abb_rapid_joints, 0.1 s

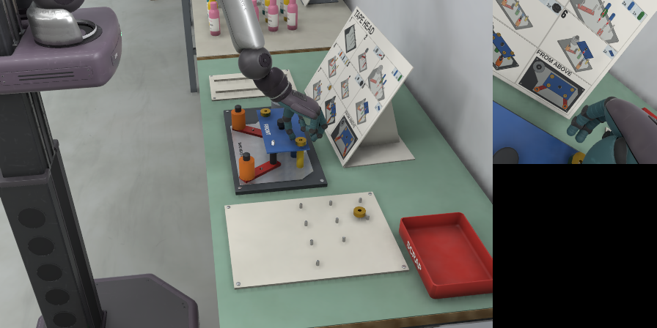R joints -21 70 -26 102 -21 -28 45, 569 1 91, 0 -1 -100, 100 -6 0, 36, tips 17 22 124, 23 74 126, 6 73 126, -10 40 66, -21 40 59. Torso joints 908. Base. Camera 330 -1174 845, 7 82 -57, 99 -11 -3
MoveAbsJ [-21.3,70.3,-25.6,102.2,-21.2,-28.2,45.3], vmax, fine, tool0;
g_MoveTo 36.2;
Set_thumb [17.1,21.9,124.1];
Set_index [23.4,73.5,125.7];
Set_middle [6.5,72.7,125.6];
Set_ring [-9.9,40.0,66.2];
Set_little [-21.0,39.6,59.1];
Set_torso [907.6];
Set_base [0.0,0.0,0.0];

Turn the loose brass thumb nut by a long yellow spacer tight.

MoveAbsJ [-15.2,70.4,-25.3,102.9,-33.9,-36.5,41.8], vmax, fine, tool0;
g_MoveTo 37.7;
Set_thumb [15.8,20.4,124.6];
Set_index [23.8,74.1,125.6];
Set_middle [6.5,72.9,125.7];
Set_ring [-10.0,40.0,65.7];
Set_little [-21.4,39.6,58.4];
Set_base [-0.2,-0.2,0.0];
